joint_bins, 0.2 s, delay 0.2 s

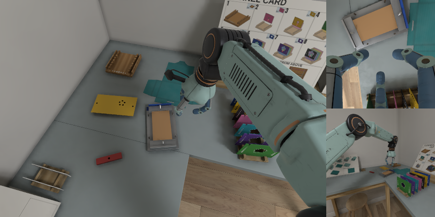R joints 28 32 60 17 73 53, 572 -237 153, 18 13 -98, 10 -99 -11, 49, tips 0 -32 147, 28 16 146, -28 16 146. Torso joints 155. Base. Camera 363 29 638, 43 -35 -83, -63 -78 0

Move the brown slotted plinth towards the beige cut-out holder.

125 134 124 122 115 176 88 128 128 128 128 128 128 128 128 128 128 128 128 128
